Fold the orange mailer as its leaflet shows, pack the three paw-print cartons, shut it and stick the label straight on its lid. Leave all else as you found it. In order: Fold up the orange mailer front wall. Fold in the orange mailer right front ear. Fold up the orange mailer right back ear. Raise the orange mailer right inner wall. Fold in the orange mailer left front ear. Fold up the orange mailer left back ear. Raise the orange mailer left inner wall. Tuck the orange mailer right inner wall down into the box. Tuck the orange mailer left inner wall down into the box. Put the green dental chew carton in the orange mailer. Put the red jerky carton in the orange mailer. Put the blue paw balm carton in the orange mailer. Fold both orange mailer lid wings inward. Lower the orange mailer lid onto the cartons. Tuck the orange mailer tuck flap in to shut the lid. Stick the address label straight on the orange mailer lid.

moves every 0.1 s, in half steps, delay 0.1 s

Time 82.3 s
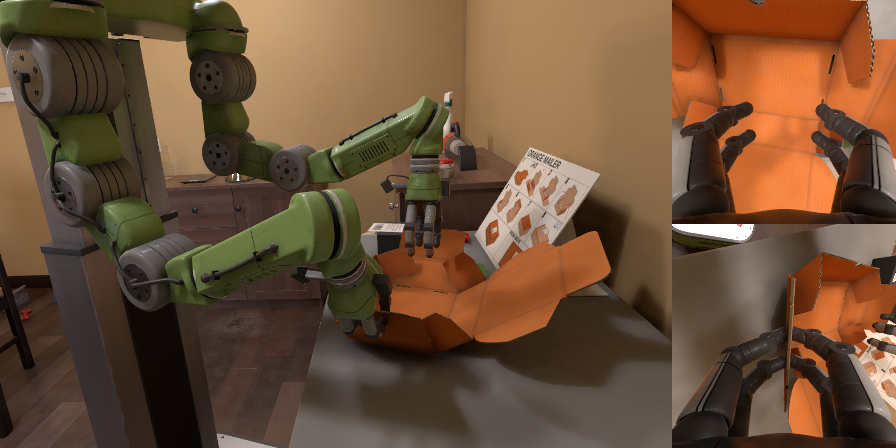C516 R507584402522580556529440575000t518499644i518512646m482510646r482496643e429558402 L540577463495599487535514593069t518543647i518458646m482457647r482543647e473537497

R471498437493498504500
R470496436493498504500
R473496437491500505500
R478496448489500505500
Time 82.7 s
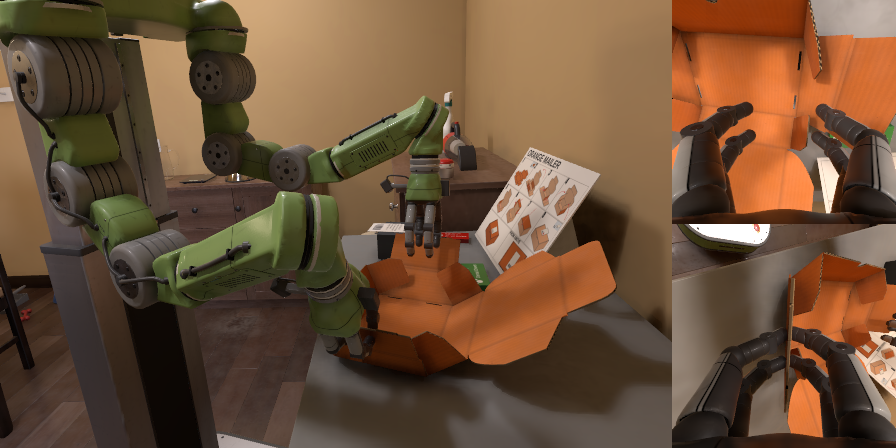C516 R501584388520583552529444578000t518499644i518512646m482510646r482496643e428553398 L540577463495599487535514593069t518543647i518458646m482457647r482543647e473537497

R483496467483498507500
R494492491473498509500e504472514
R501488512462500514500
R507486525451500517500
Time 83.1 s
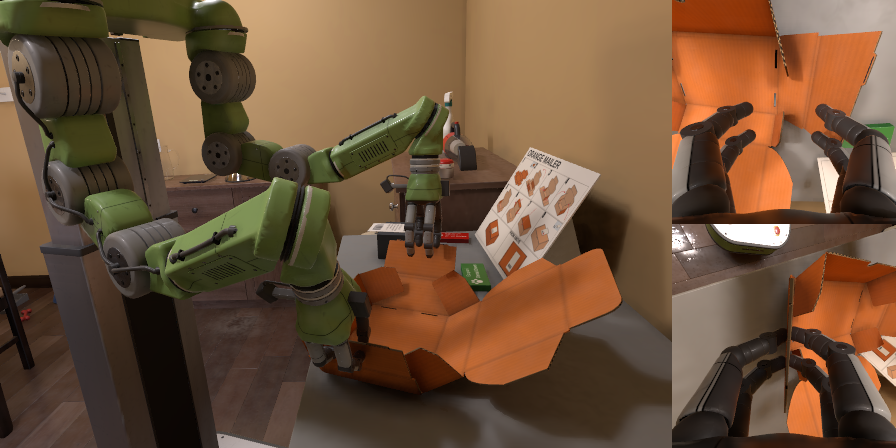C516 R498583382516589543531454583000t518499644i518512646m482510646r482496643e428549398 L540577463495599487535514593069t518543647i518458646m482457647r482543647e473537497

R508492531446500521500
R510494530447502520500
R510500530451502519500
R512504530451500519500
